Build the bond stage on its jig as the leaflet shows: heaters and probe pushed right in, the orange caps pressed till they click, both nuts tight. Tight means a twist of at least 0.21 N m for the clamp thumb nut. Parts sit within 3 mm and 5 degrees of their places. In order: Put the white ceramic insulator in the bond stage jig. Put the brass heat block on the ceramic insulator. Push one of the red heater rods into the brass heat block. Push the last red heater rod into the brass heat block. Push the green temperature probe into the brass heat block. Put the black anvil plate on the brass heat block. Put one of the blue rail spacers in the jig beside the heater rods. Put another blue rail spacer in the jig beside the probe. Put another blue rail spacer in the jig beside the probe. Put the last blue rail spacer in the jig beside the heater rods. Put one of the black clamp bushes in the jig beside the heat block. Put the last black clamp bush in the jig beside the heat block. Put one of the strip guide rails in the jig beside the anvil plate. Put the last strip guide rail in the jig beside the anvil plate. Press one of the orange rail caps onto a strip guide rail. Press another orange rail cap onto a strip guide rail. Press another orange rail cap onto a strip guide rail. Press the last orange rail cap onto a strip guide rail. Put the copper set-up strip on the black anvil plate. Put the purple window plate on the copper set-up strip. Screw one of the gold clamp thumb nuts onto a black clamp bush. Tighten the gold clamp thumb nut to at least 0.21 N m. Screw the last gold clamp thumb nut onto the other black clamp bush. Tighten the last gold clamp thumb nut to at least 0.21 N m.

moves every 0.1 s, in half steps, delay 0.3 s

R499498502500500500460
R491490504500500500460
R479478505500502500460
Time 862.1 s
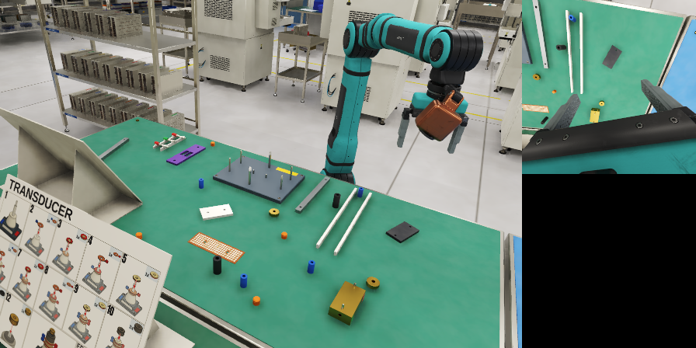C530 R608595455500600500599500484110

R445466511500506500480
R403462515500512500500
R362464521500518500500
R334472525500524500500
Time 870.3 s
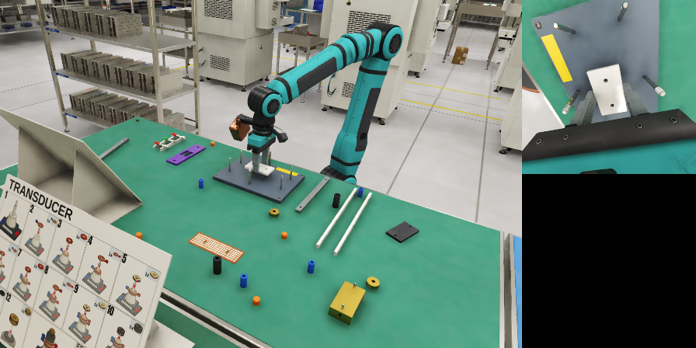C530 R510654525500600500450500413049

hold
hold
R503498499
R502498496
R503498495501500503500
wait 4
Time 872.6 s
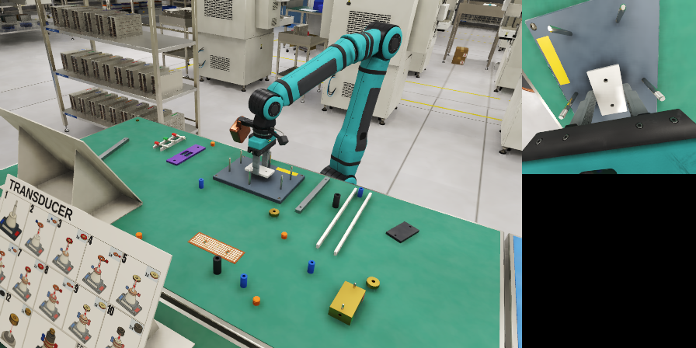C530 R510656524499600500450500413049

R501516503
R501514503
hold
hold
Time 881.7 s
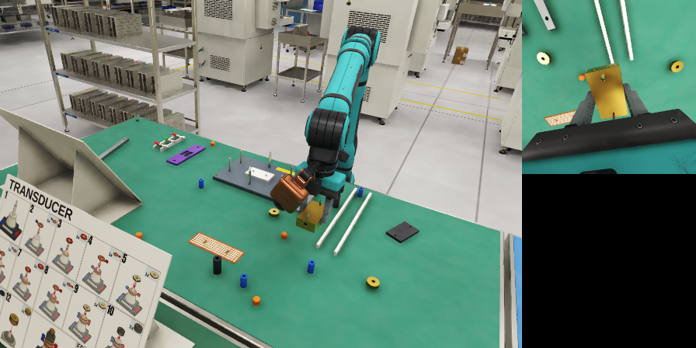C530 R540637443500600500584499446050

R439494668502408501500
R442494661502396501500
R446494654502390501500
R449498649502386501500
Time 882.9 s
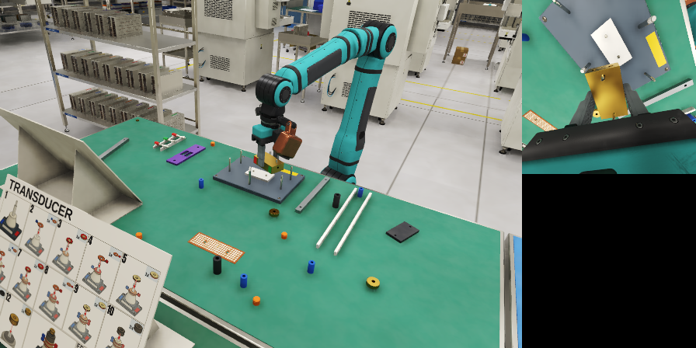C530 R514641513501600499569500572050

R496528518
R499512506
hold
hold
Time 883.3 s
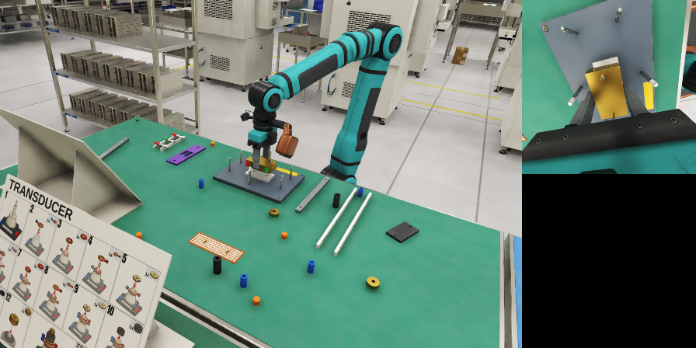C530 R510651524500600500551500586050

hold
hold
hold
R501494503
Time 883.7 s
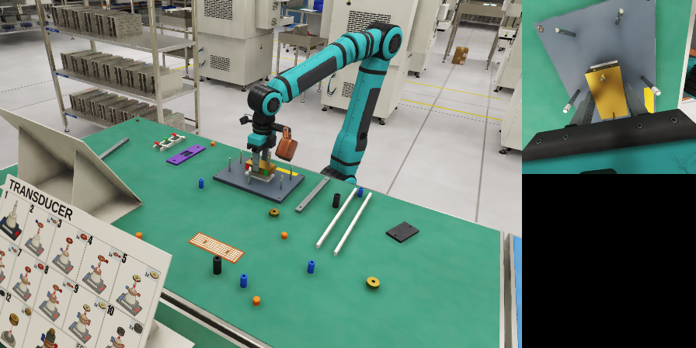C530 R510653524500600500550500586050

R502496501501502503500
R502500501
R502504501
R502506501
R499508502
R499508502
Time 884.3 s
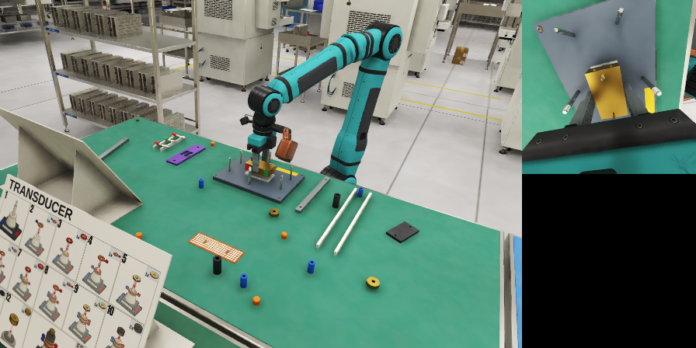C530 R510654524499600501551500586050

R501506503
R502502501
hold
hold
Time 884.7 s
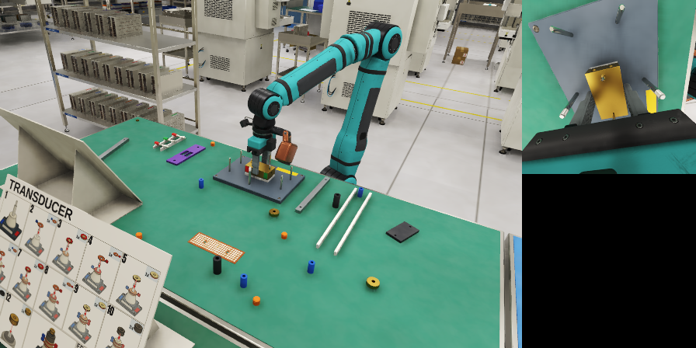C530 R510656524499600501551500586050

R502492501500500500500
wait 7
R502498501500500500514
R502498501500500500507
hold
hold
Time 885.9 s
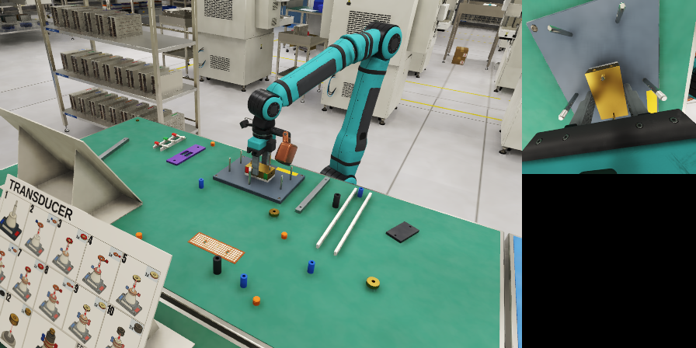C530 R510656524500600501551500586050

R501496503
R501482503499500502500
R499462502
R496440503499502502500
R487428507500508500500
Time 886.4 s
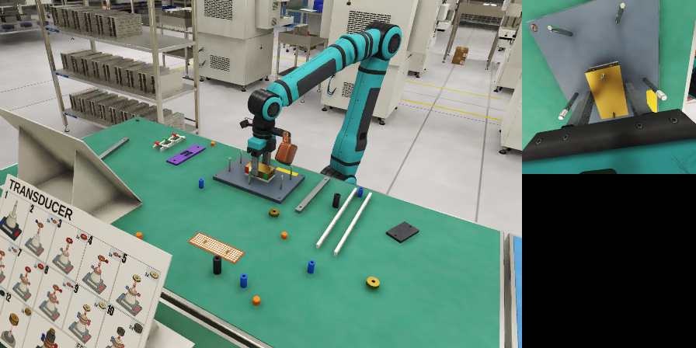C530 R510656524500600501551500586057

R459432524500526500500
R426442541500548500500
R392458560500576500500
R374470569500596500500
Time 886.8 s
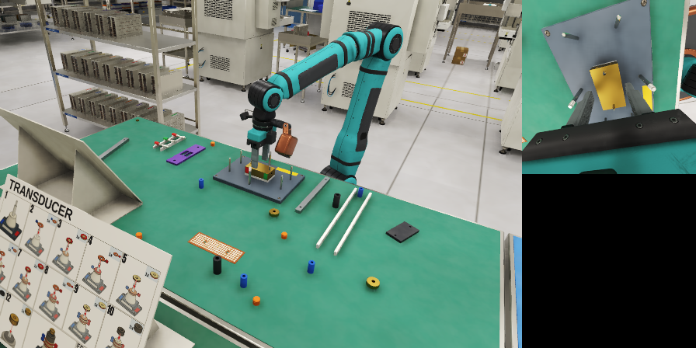C530 R508646525499600500554500584057

R369480571500608500500
R371488570500614500500
R379492567500616500500
R385494566500618500500
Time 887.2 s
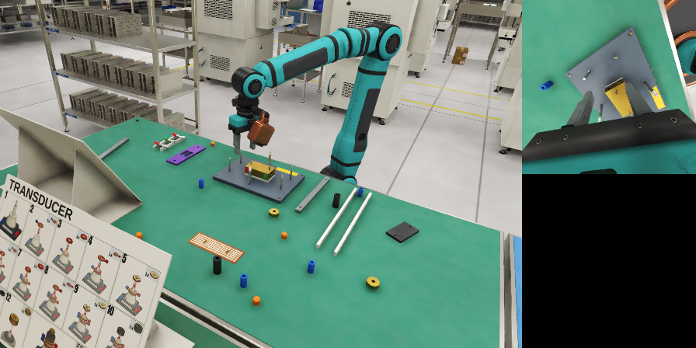C530 R491641534500600500584500554057

R389496561501618503500
R392498560501618503500
R396500558501618503500
R396500558501618503500
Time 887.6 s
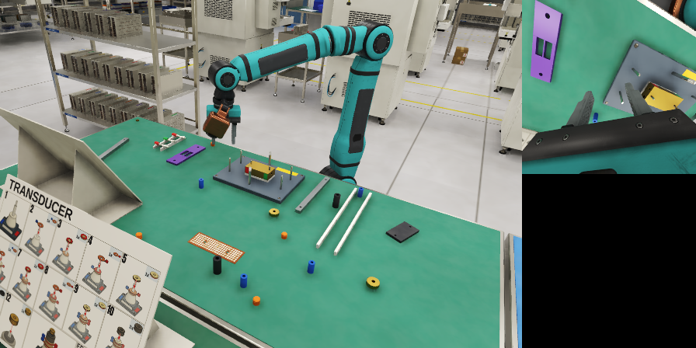C530 R473640543501600500600499496057

R396500558500618500500
R396498558499618502500
R393498558499618502500
R393500558501616503500
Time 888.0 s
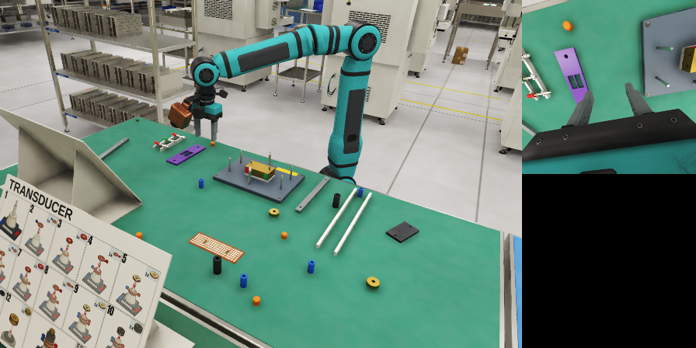C530 R457640552501600500579499439057

R387502560502616501500
R381506564502616501500
R372514568502618501500
R368524573501614503500
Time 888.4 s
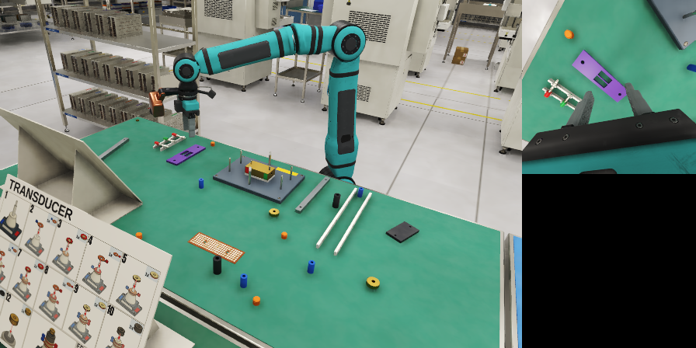C530 R441640560501600499530499405057

R370538572501602503500
R383550565501584503500
R413554549500556500500
R446550529500532500500
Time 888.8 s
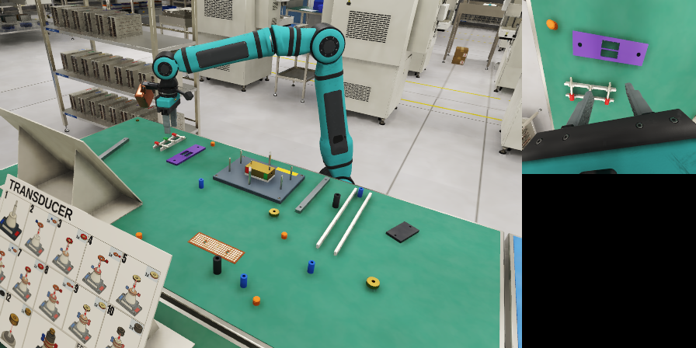C530 R421643571500600500471500404057

R474536516
R489520508
hold
hold
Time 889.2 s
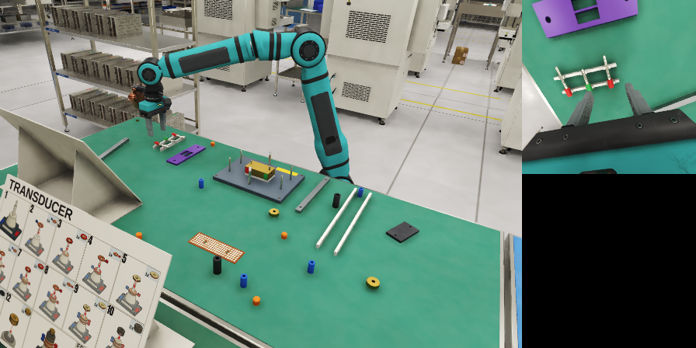C530 R410651577501600500449500414057

hold
hold
hold
R502498501500500500460
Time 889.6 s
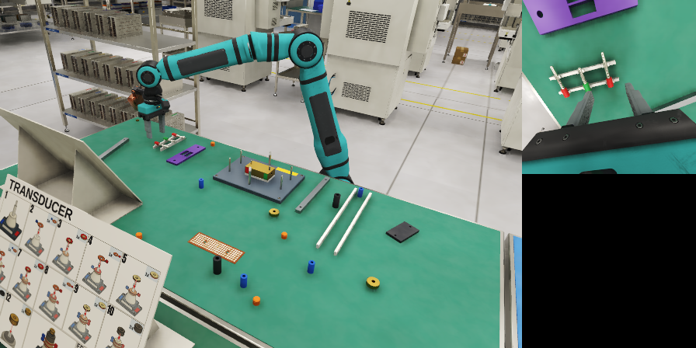C530 R409653577500600500448500414057

hold
hold
hold
hold
hold
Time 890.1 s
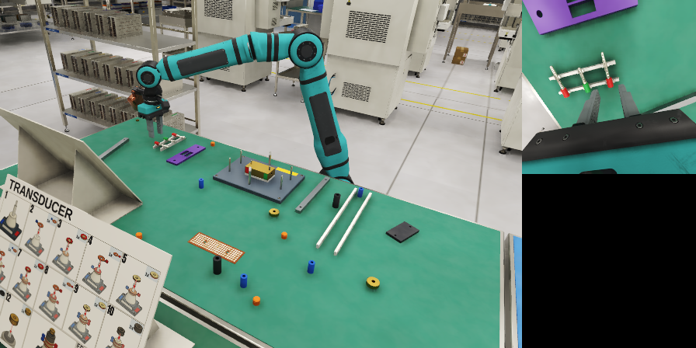C530 R409653577501600500448500414017

R503500499
R504510497
R503524495
R502534496
R502538496
R503534499
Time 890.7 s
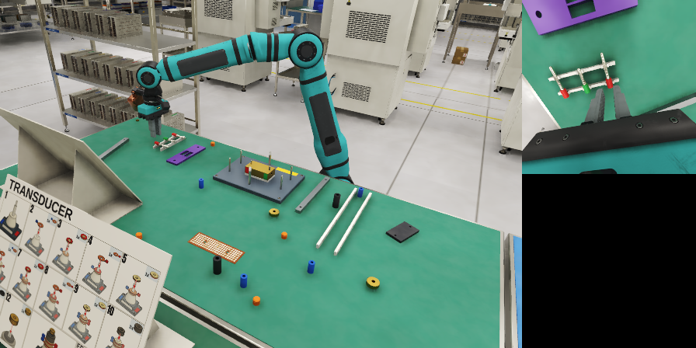C530 R409654576501600500448500414017

R504526502
hold
hold
hold
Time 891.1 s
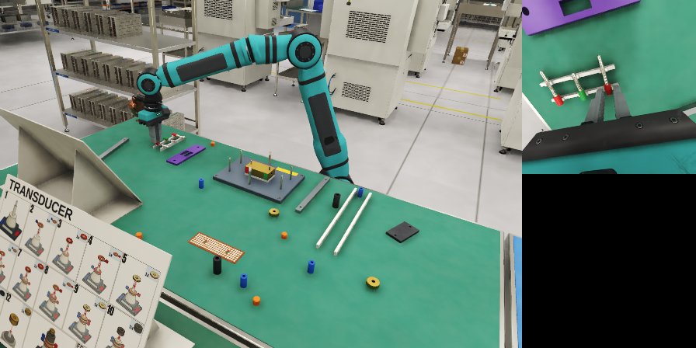C530 R409660576501600500448500414017

R502498501
R502498501
hold
R502498501499500502483
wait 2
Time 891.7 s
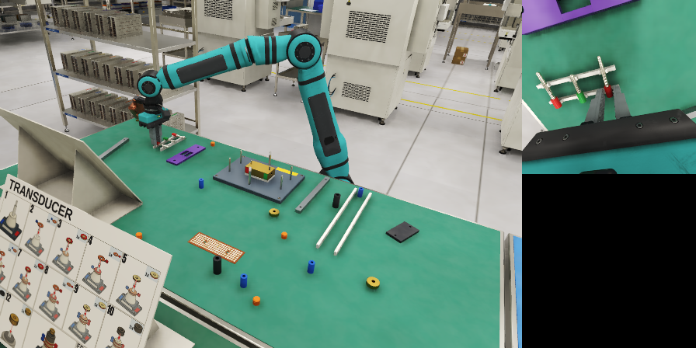C530 R409661576501600500448500414017

R502498501500500500500
R502494501
R502482501
R507466499
R526454488
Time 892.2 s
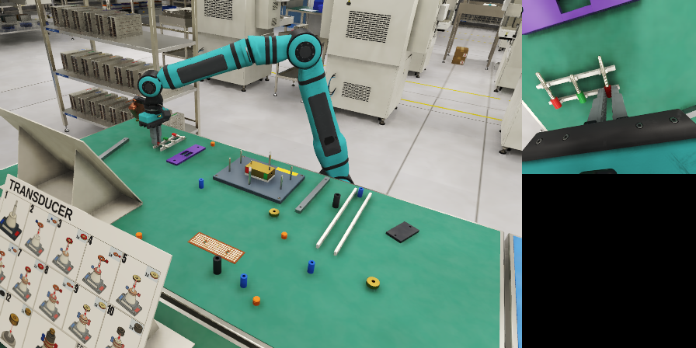C530 R410661576500600500448500414011

R550448476499500502500
R585454455496500503500
R617462440494498504500
R639472426491498504500
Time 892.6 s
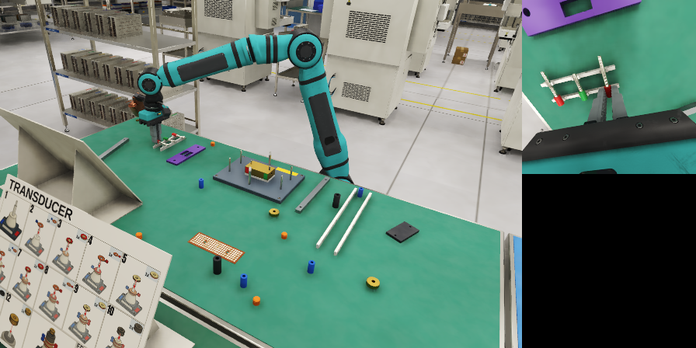C530 R411657575500600500448500414011

R651480421491498504500
R655488418491500504500
R657492417489500504500
R657496417488498505500
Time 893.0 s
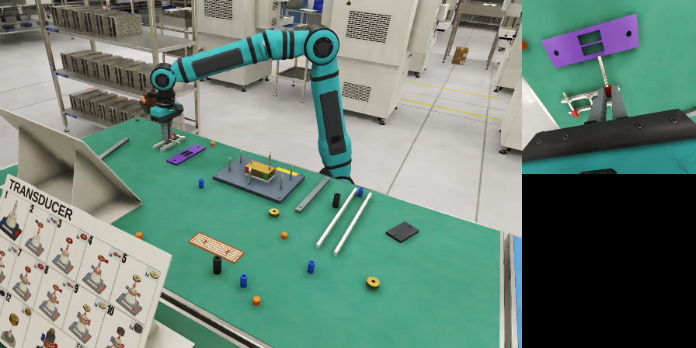C530 R427651566498600497449497414011

R657498417488498505500
R657502417489498504500
R655506418491500504500
R644510426492500503500
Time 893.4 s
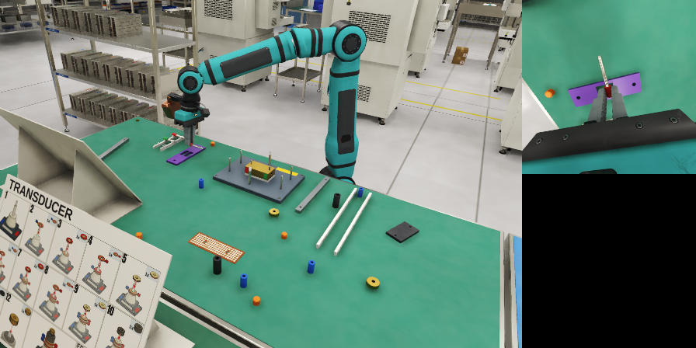C530 R450651553495600493450491414011

R627514433
R596516451
R566516466
R538514481
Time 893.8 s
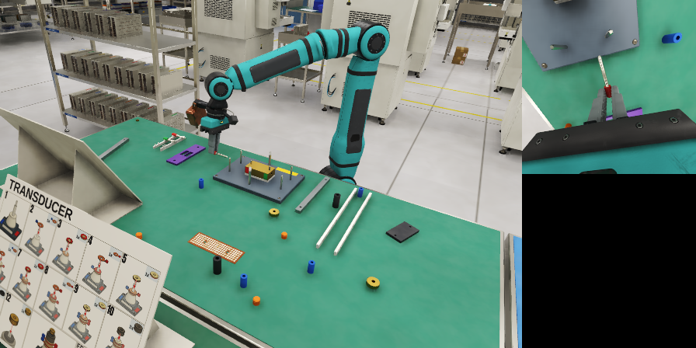C530 R473652541493599489450486414011

R520510492
hold
hold
hold
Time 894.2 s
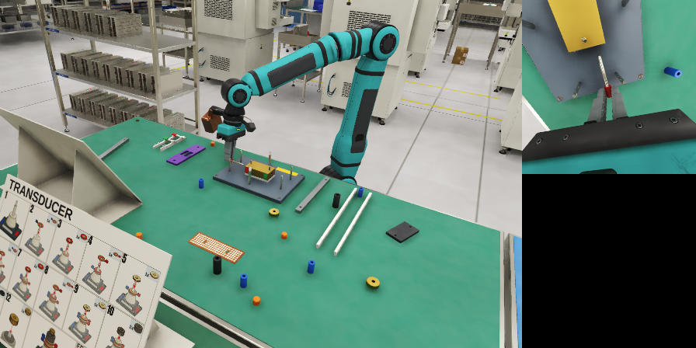C530 R483654536493599487450486415011

hold
R502498501
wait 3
R504498500
R507498499
R511498496
R513496495
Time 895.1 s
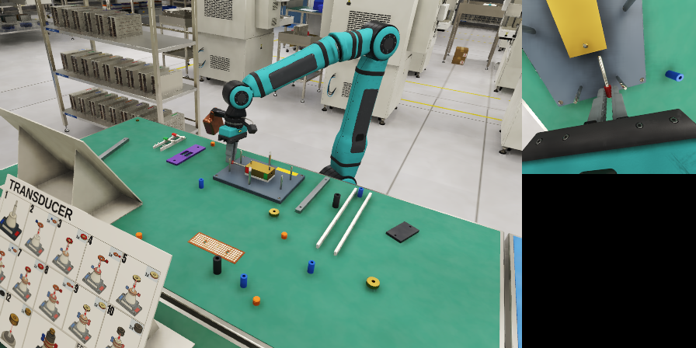C530 R484655535493599487450485415011

R514496494
R516496495498500499500
R517498493
R517498493
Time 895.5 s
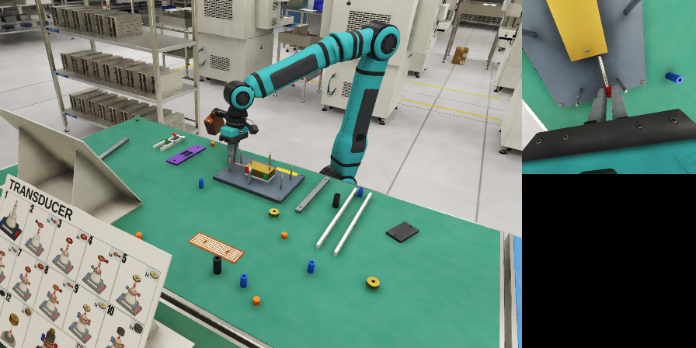C530 R485655535493599487450485415011

R517498493
R515498492
R515498492
R515498492
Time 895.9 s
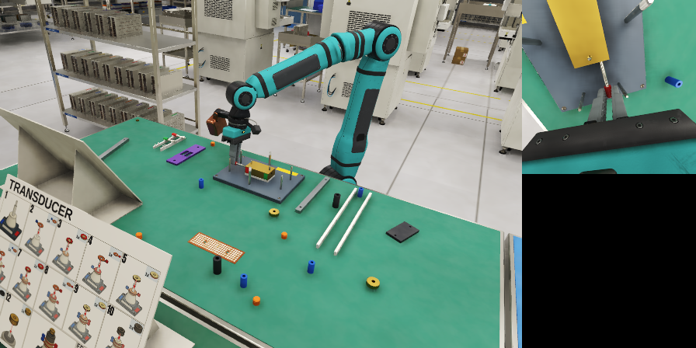C530 R487655533493599487450485415011

R516498495
R516496495
R516496495
R517496493
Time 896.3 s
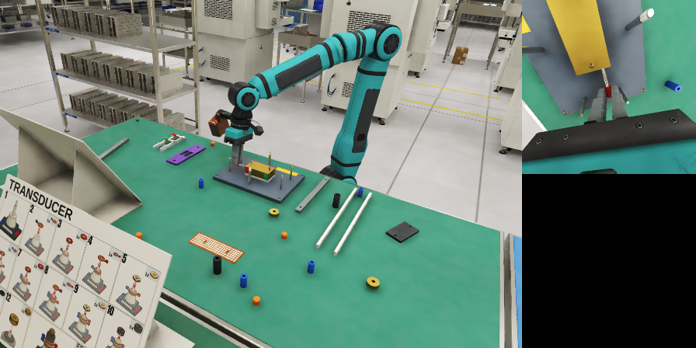C530 R489655532493599487450485415011

R517498493
R517498493
R517498493
R515498492
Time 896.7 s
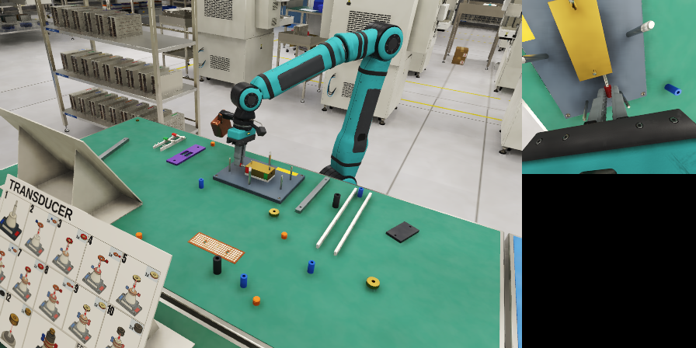C530 R492655531493599487450485415011

R515498492
R515498492
R516498495
R516498495
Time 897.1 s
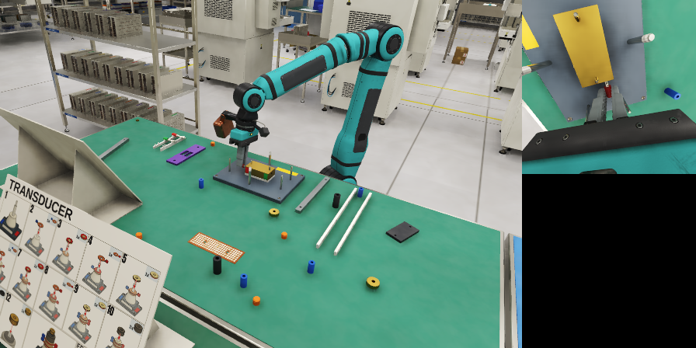C530 R494655530493599487450485415011

R513498495
hold
hold
hold
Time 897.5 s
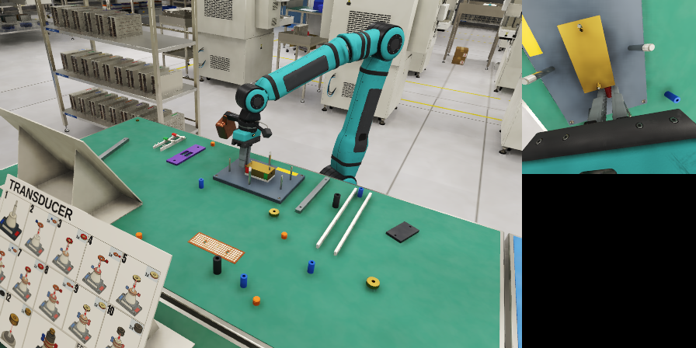C530 R496655528493599487450485415011

R502498501
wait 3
R502498501500500500514
R502498501500500500506
hold
hold
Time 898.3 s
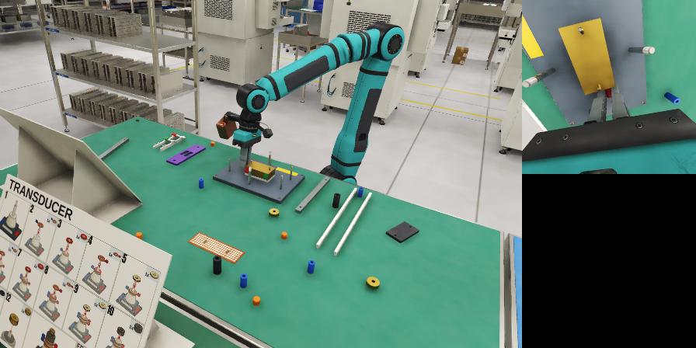C530 R496655528493599487450485415011

R501494503
R502482501
R498466504
R481456520
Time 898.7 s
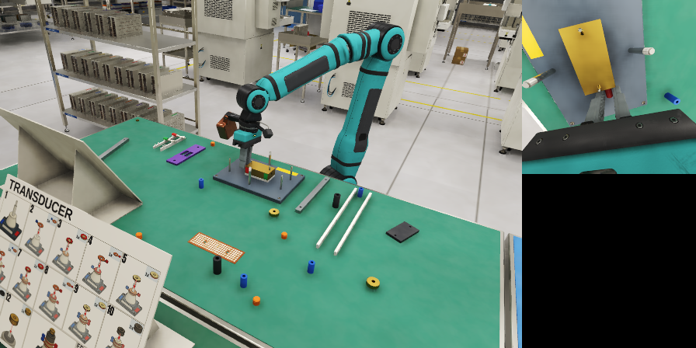C530 R496655528493599487450485415017

R458452544
R426456573503500499500
R398464597505500498500
R381476613506500496500
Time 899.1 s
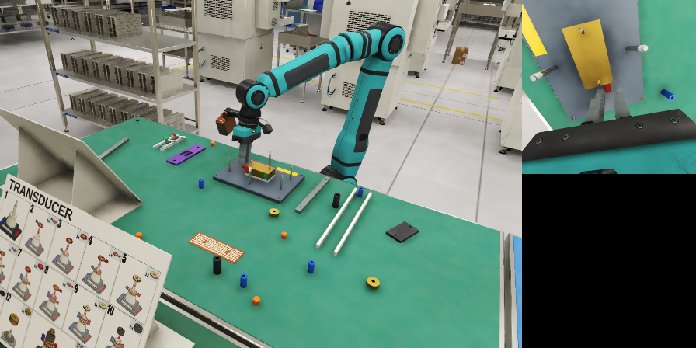C530 R494650530493599487450485415017

R372484622508500497500
R371490626509500496500
R370494627511502496500
R369498629511502496500
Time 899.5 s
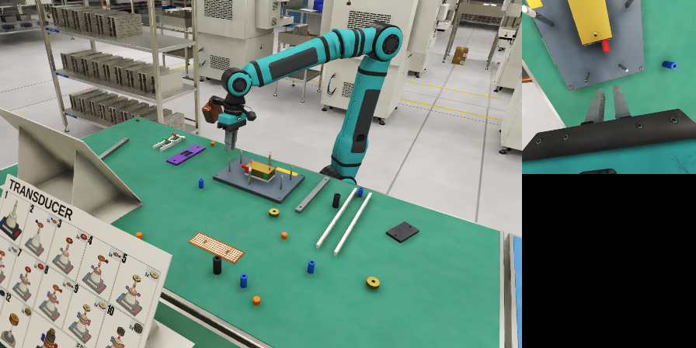C530 R478646545495599489450488414017

R367500628511500496500
R369500629511500496500
R369502629509500496500
R369506629508500497500
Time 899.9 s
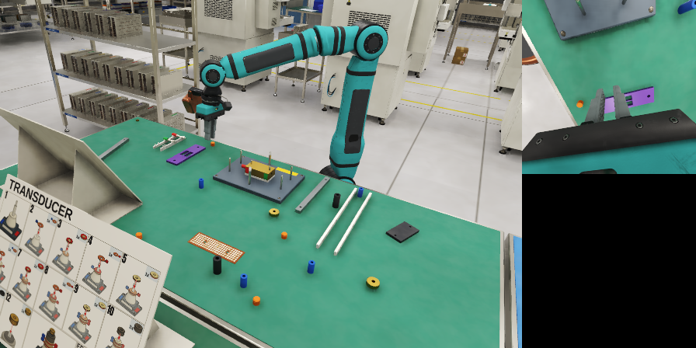C530 R458645564497600493449493414017

R370512627508500497500
R379520618
R390528604507500499500
R418532580
